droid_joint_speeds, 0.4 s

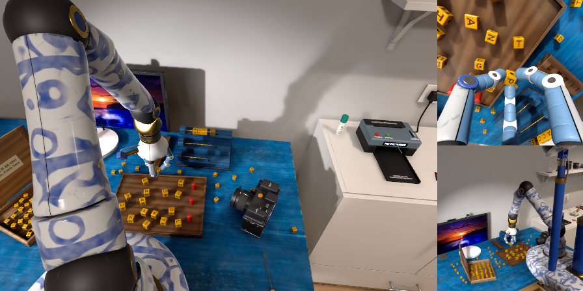R joints -24 38 -22 116 32 27 -24, 491 52 82, 8 2 -100, 99 6 8, 17, tips 0 -15 147, 15 9 146, -15 9 147. Torso joints 589. Base. Camera -78 -167 731, 73 3 -68, 7 -100 3

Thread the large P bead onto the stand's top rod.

[0.29, 0.12, -0.17, -0.59, -0.14, 0.51, 0.04, 0.98, 0.000, 0.000, 0.000, 0.000, 0.000, 0.000, 0.000, 0.000, 0.000, 0.000, 0.000, 0.000, 0.000]
